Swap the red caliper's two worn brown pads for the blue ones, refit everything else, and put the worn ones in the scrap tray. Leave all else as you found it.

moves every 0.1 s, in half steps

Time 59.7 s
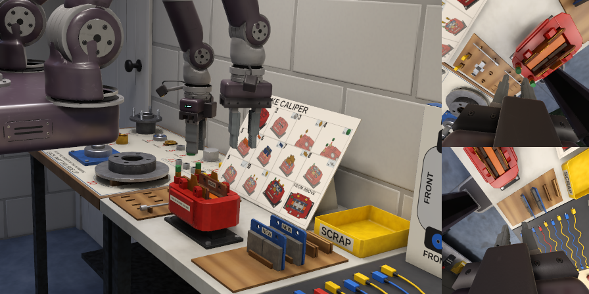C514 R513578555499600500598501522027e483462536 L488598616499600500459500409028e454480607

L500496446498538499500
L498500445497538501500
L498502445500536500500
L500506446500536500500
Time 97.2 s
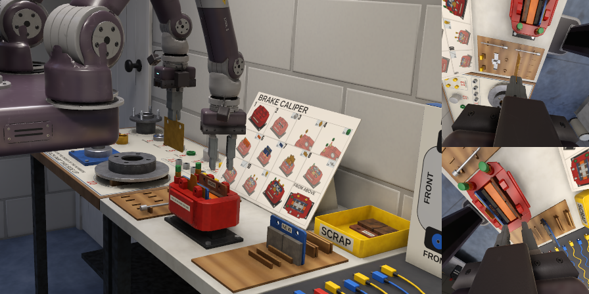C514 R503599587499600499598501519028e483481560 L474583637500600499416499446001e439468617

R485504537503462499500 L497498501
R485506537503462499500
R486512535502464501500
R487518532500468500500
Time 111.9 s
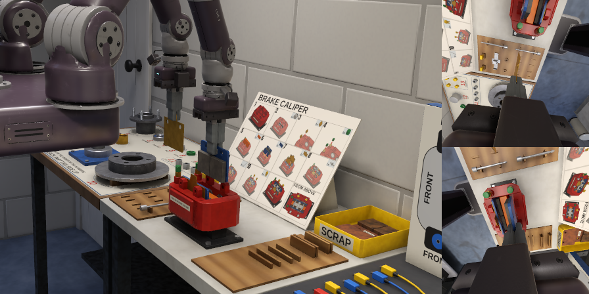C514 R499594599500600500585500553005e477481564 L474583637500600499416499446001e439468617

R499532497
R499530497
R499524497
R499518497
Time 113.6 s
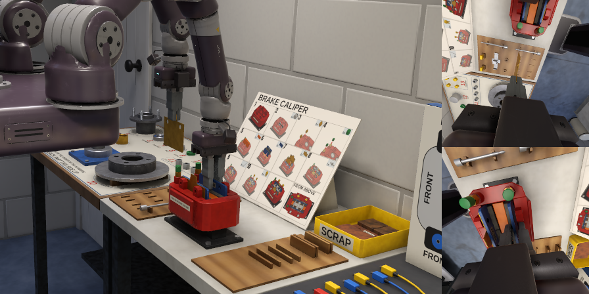C514 R499614599500600499584500554027e481496570 L474583637500600499416499446001e439468617

hold
R499498497
R499488497
R499470497
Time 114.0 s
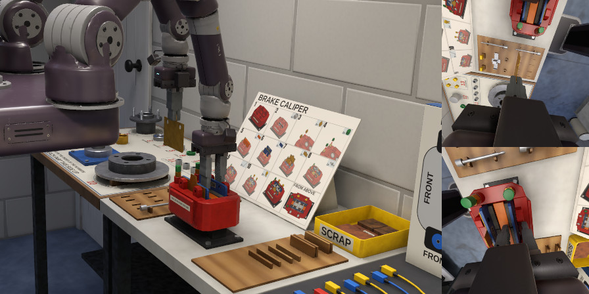C514 R499613599500600499584500554028e481495570 L474583637500600499416499446001e439468617

R501448492500502500500 L504494491
R504432480500504500500 L514486476
R511428461500508500500 L529478456
R518434440500514500500 L543472435
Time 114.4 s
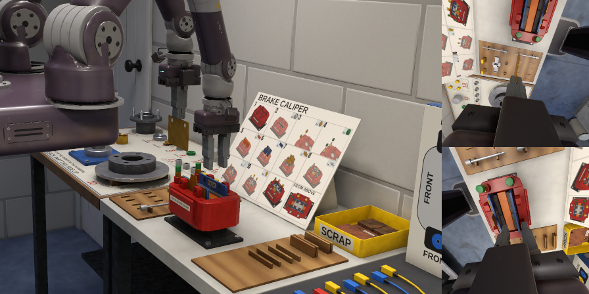C514 R501599593501600500586500550028e480484564 L478581631499600500416499446001e440467614

R525440422500518500500 L554470418
R530444409498520499500 L562474411
R533446403497522501500 L563486407
R531448401499522502500 L563502407
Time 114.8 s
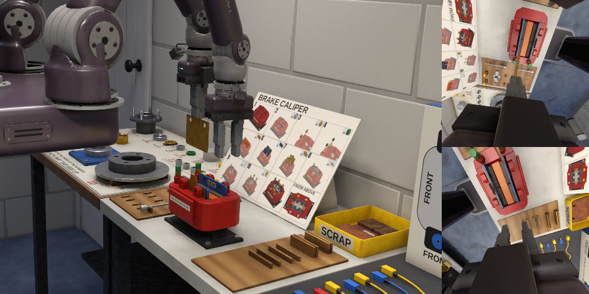C514 R507588575500600500593500537028e481472551 L491577612499600500416499446001e445467603

R531452402500522500500 L559520414
R528456408498522499500 L548540429
R522462425498518499500 L532550453
R516470444498512499500 L516548476
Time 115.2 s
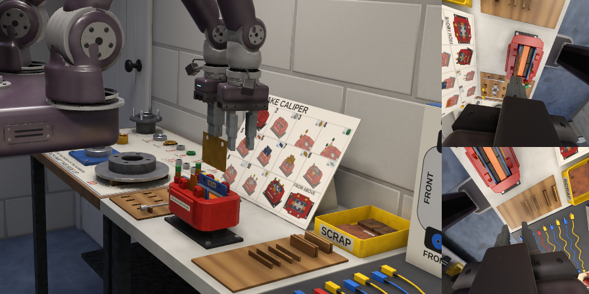C514 R513579558500600501597499524028e481464537 L500585599499600500416499446001e453474596

R509482467498508499500 L503534493
hold
hold
R498498499
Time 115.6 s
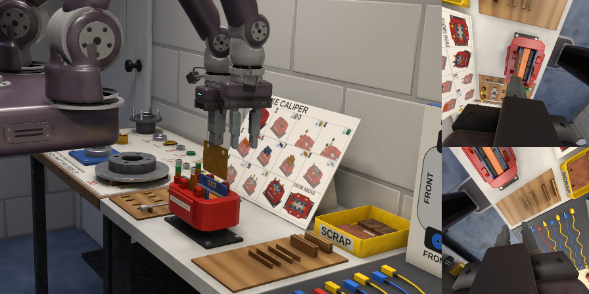C514 R514578555501600500598499522028e481462534 L500589599499600500416499446001e455477595

L498498499
R498498499
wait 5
L496498500
hold
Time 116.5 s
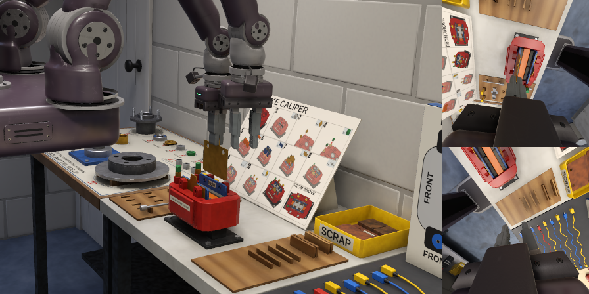C514 R514578555501600500598499522028e481463534 L500589599499600500416499446001e455477595

hold
L497498501
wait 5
L497506501
L499516502
L497526501
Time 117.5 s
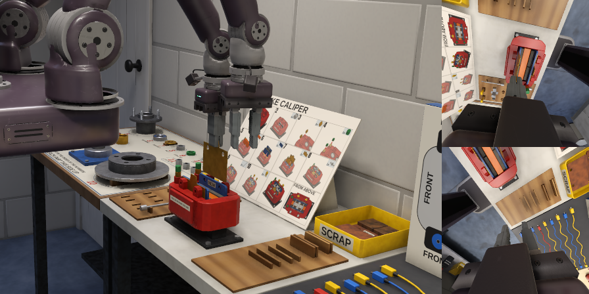C514 R514578555501600500598499522028e481463534 L500590599499600500416499446001e456479596

L496530499
L496530499
L496530499
L496528500
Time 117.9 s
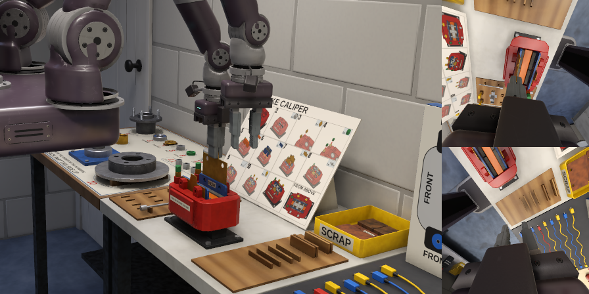C514 R514578555501600500598499522028e481462534 L500597599499600500416499446001e459483596

L497526501
L498532499
L498538499
L498538499
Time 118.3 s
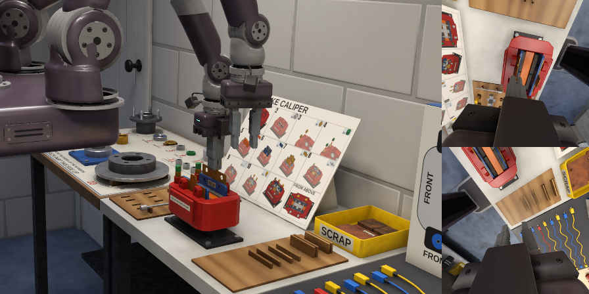C514 R514578555501600500598499522028e481462534 L500605599499600500416499446001e462489596

L497534501
L497520501
hold
hold
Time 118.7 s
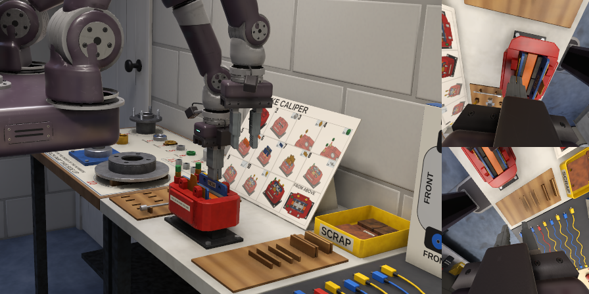C514 R514578555501600500598499522028e481462534 L500610599499600500416499446001e463493596

hold
L498498499500500500527
hold
hold
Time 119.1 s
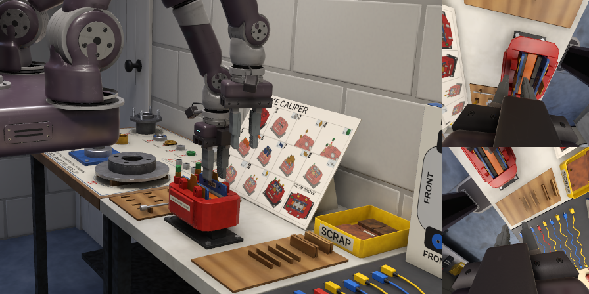C514 R514578555501600500598499522028e481462534 L500610599499600500416499446028e463493596

hold
L496488500
L497474501
L498464506500496500500
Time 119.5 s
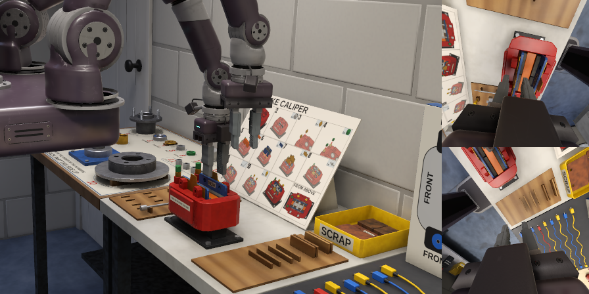C514 R514578555500600500598499522028e481463534 L500606599499600500416499446028e462491596

L494464515500488500500
L491470527500480500500
L488478536500472500500
L487484542500468500500
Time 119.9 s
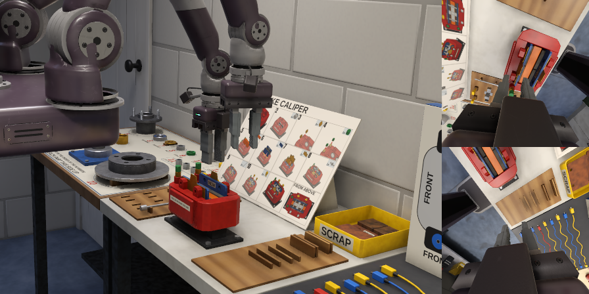C514 R514578555500600500598499522028e481463534 L499601605500600500426499433028e460486599

L488488547500464500500
L487492549500464500500
L487496549500464500500
L488498547500462500500
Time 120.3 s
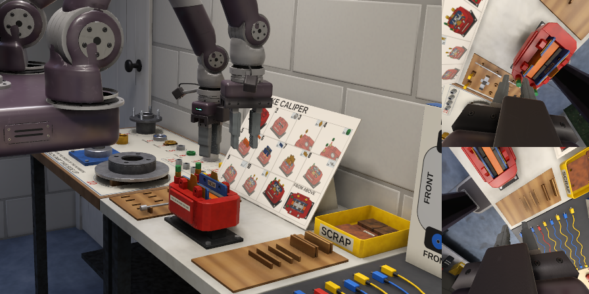C514 R514578555501600500598499522028e481463534 L497600615500600499446499416028e458484606

L488502547502462501500
L488506547502464501500
L487508549500464500500
L487512549500464500500
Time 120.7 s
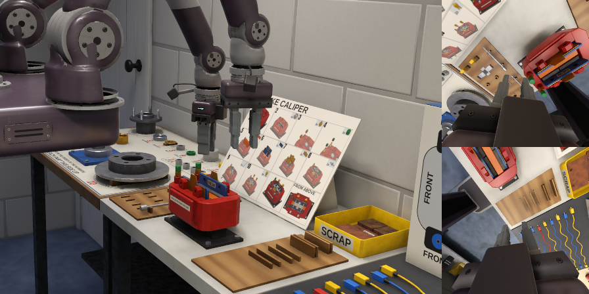C514 R514578555501600500598499522028e481462534 L495601626500600499471499404028e457486612

L487516549502462501500
L488520547502462501500
L488524547501464498500
L486530546501464498500
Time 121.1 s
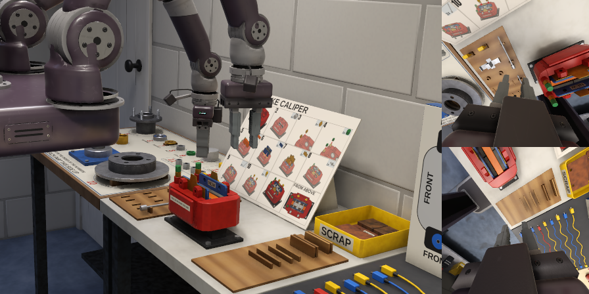C514 R514578555501600500598499522028e481462534 L492606636500600499498499400028e456490619

L488532547502464501500
L488536547502462501500
L489540548500462500500
L488542547501464498500
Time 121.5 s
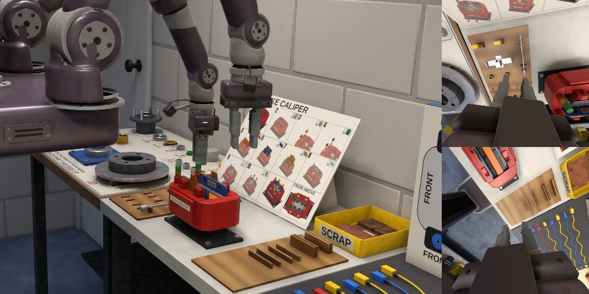C514 R514578555501600500598499522028e481462534 L490615646499600499526499403028e456498626

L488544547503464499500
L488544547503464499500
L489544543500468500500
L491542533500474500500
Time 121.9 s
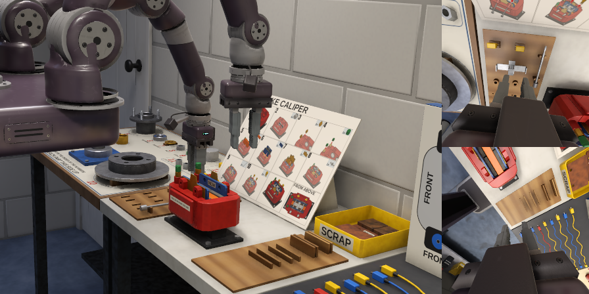C514 R514578555501600500598499522028e481462534 L488625655499600499549500413028e455508633

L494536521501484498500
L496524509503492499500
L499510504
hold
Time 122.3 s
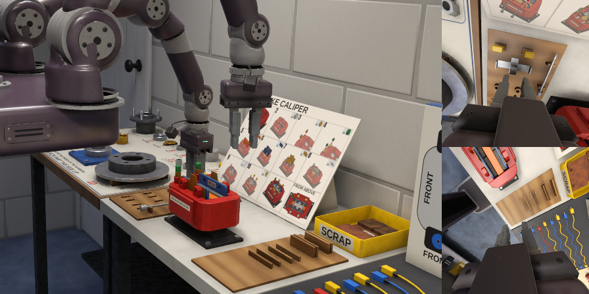C514 R514578555501600500598499522028e481462534 L487629658499600500554500416028e455514635

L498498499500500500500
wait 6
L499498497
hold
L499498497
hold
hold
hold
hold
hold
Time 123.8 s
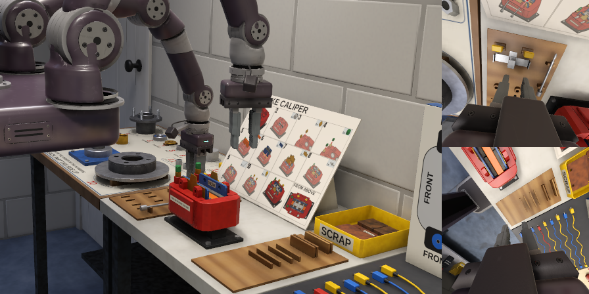C514 R514578555501600500598499522028e481462534 L487629657499600500554500416028e455514635

L507484509
L513472520500502500500
L518476529
L520492532500502500500
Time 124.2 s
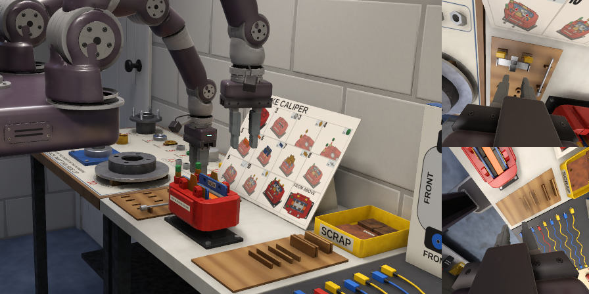C514 R514578555501600500598499522028e481462534 L490625661499600500553500415028e455513636

L514512523500502500500
L507524514
L502520505
L500506500
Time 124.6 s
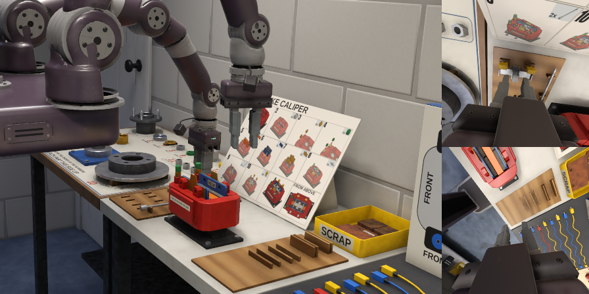C514 R514578555501600500598499522028e481462534 L492629665499600499552500415028e455520637

hold
hold
hold
hold
hold
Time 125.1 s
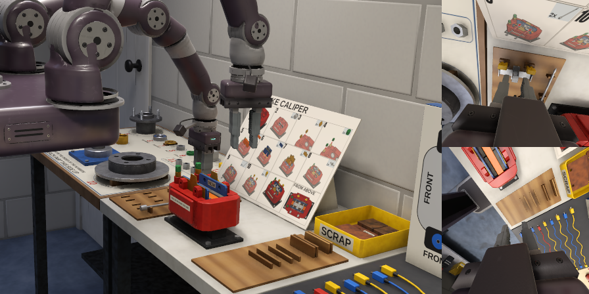C514 R514578555501600500598499522028e481462534 L493629665499600500552500415028e455520637

L498512499501502498500
L498526499
L499534497
L499528497
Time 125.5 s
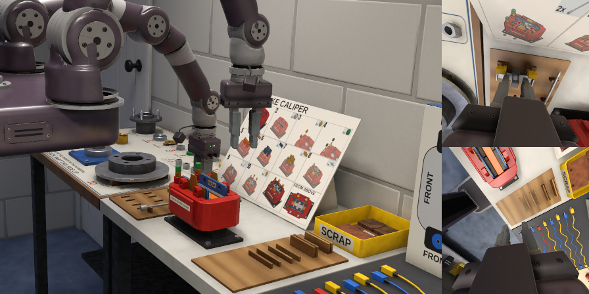C514 R514578555501600500598499522028e481462534 L493635665499600500551500414028e455524637

L498516499
hold
L498498499
hold
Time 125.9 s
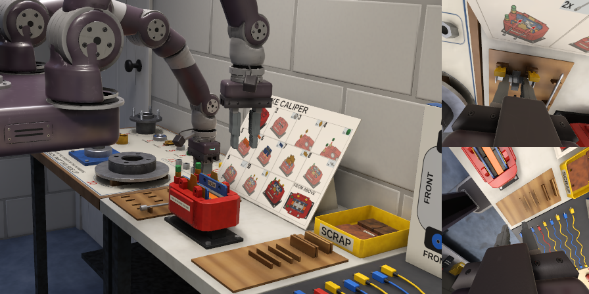C514 R514578555501600500598499522028e481462534 L492636665500600500551500414028e455526637

L499498497500500500472
hold
hold
L498498499
L498494499
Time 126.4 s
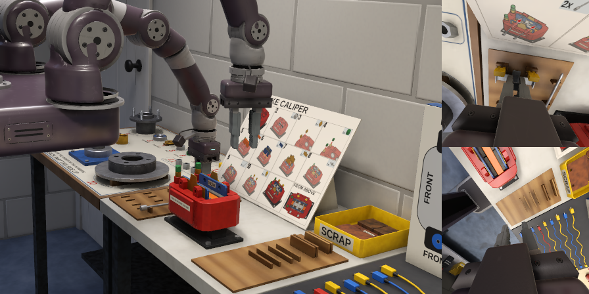C514 R514578555501600500598499522028e481462534 L492636665500600500551500414013e455526637

L498480499
L499460497
L499440493
L499428482499500502500
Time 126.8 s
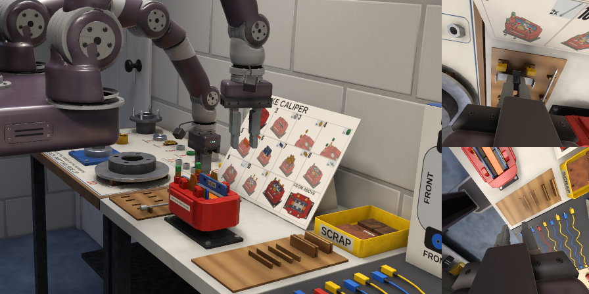C514 R514578555501600500598499522028e481462534 L493629664500600500551500414013e455519637

L500426463496500505500
L502428442495500507500
L500430425495500507500
L501434412494500509500
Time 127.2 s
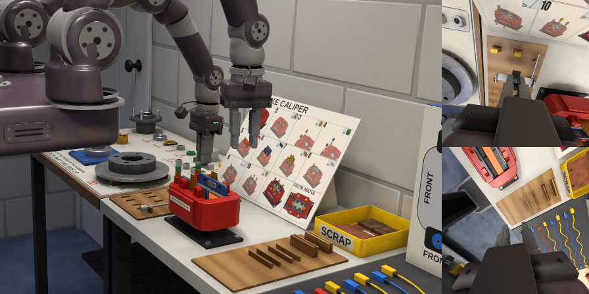C514 R514578555501600500598500522028e481462534 L493614654497600498552500414013e456503631

L502438404494498509500
L502440399494498510500
L500442399492500510500
L500444399492500510500
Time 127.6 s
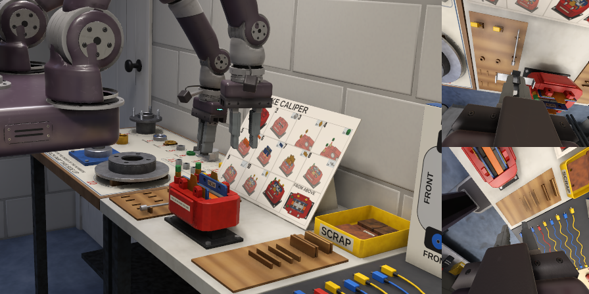C514 R514578555500600500598500522028e481462534 L494602634491599495552500415013e457491619

L501452395492498510500
L503462391494498510500
L504476389494498510500
L503494391492500510500
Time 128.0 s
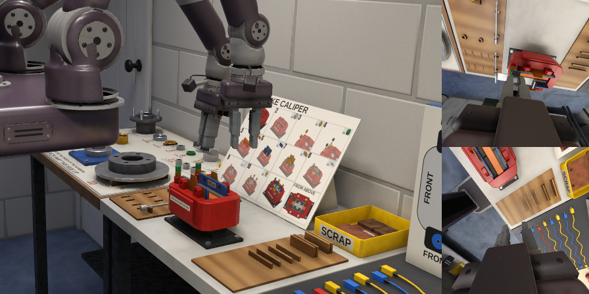C514 R514578555501600500598499522028e481462534 L494594612484598491553501415013e459485606

L501518406493500508500
L500538425493498506500
L499544454
L499538480
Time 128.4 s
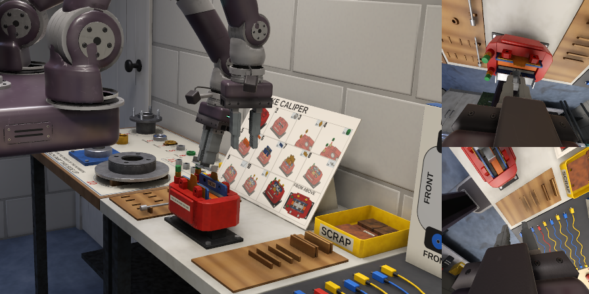C514 R514578555501600500598499522028e481463534 L495600596479597487554500416013e463491599

L498522495
L496508499
hold
hold
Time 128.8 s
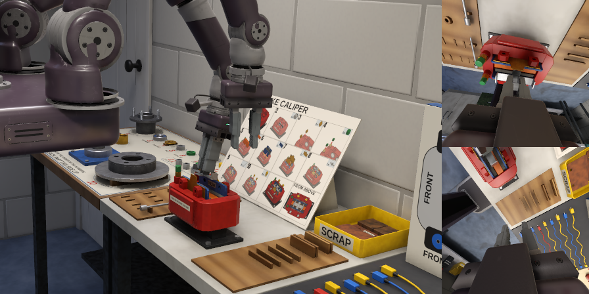C514 R514578555501600500598499522028e481462534 L495604595479597487554500416013e464493598

hold
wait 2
L497504501
L497512501
L497514501
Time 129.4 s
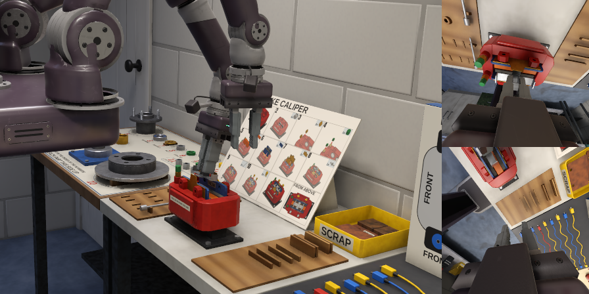C514 R514578555501600500598499522028e481462534 L495605595479597487554500416013e464494599

L499510502
L499510502
L500510500
L498510499503502497500
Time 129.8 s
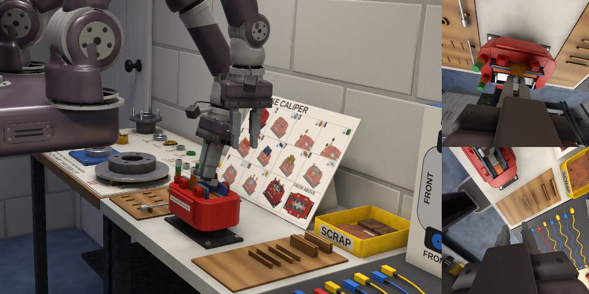C514 R514578555501600500598499522028e481462534 L495608596479597487554500416013e465496599

L496508499506502490500
Re500502500 L494508498511500483500e498480488
L494508498513500479500
L494508498513500479500
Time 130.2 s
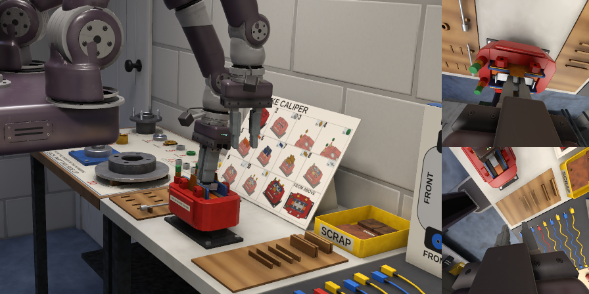C514 R514578555501600500598499522028e481463534 L495610595489599494553500415013e464493596

L494508498512500481500
L494508498507500488500
L496508499505500493500
hold
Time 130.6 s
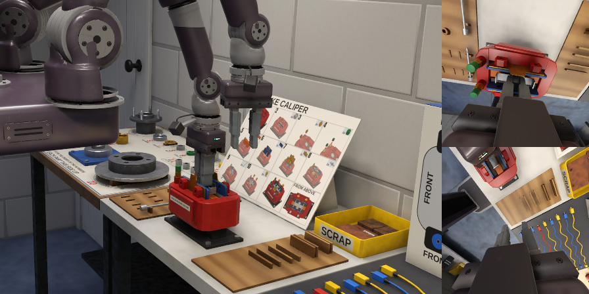C514 R514578555501600500598499522028e481463534 L494612595499600500553500415013e463492594

hold
L497498501
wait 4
L497500501
hold
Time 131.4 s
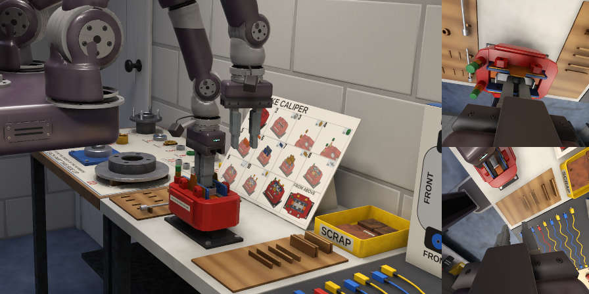C514 R514578555501600500598499522028e481463534 L494613595499600500553501415013e463492594

L497498501
hold
hold
L498498499500500500515
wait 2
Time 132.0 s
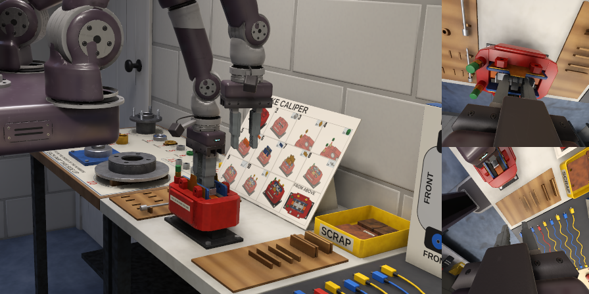C514 R514578555501600500598499522028e481463534 L494613595499600500553501415028e463492594

hold
L497488501
L497470501
L487454506
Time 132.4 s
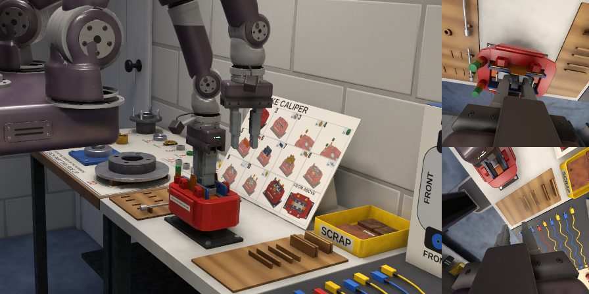C514 R514578555500600500598499522028e481463534 L494610595499600500553500415028e462490594

L468444515
L444446527
L420456539
L406480546
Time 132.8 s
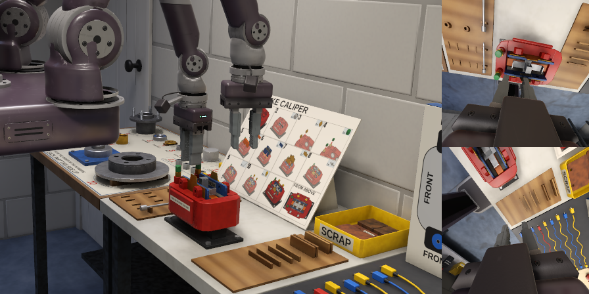C514 R514578555500600500598500522028e481463534 L484599600500600500553500415028e455478597

L401510548
L406540546
L416560542
L430574534
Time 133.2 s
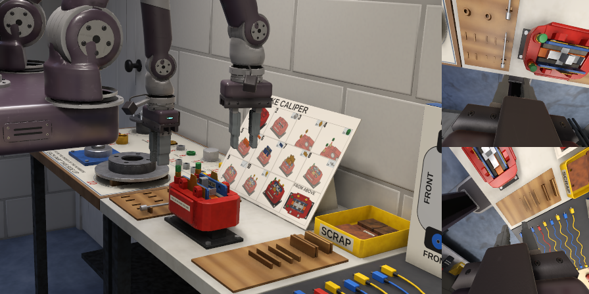C514 R514578555501600500598499522028e481463534 L465606610500600500553500415028e452480607

Re498500499 L444580527e526572547
L458580520e528576542
Re507496505 L471578514e515546521
Re507496505 L483570506e519572518
